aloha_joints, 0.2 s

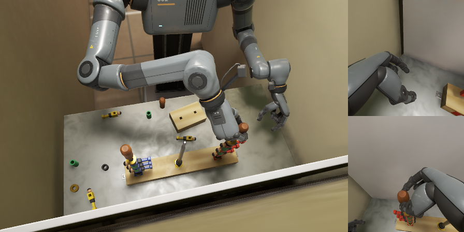R joints 64 31 -47 109 47 -76 98, 578 121 382, -6 64 -76, 99 -6 -13, 11, tips 14 27 123, 25 64 125, 6 45 64, -14 43 57. L joints -18 22 1 132 10 -71 74, 482 337 151, 38 -43 -82, -63 -77 12, 32, tips 17 -13 123, 27 -80 125, 6 -44 75, -13 -40 66. Torso joints 615. Camera 770 -117 949, -40 8 -91, 10 99 4
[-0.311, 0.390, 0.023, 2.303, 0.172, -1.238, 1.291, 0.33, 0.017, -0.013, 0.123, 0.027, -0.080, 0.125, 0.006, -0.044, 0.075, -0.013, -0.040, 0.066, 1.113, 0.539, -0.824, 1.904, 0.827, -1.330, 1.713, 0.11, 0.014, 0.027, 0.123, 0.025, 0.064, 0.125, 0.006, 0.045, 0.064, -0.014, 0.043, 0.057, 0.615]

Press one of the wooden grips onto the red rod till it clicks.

[-0.311, 0.389, 0.022, 2.300, 0.171, -1.236, 1.291, 0.33, 0.017, -0.013, 0.123, 0.026, -0.080, 0.125, 0.006, -0.044, 0.075, -0.013, -0.040, 0.066, 1.108, 0.539, -0.826, 1.901, 0.825, -1.325, 1.710, 0.00, 0.022, 0.064, 0.107, 0.022, 0.028, 0.106, 0.006, 0.045, 0.064, -0.013, 0.043, 0.057, 0.615]
